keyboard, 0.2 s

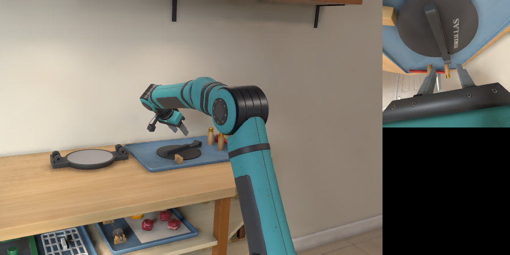R -29 429 1557, 45 71 55, -77 0 63, 49. Camera 530, 1 26 97, 100 -4 0

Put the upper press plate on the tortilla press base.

> d1 f14
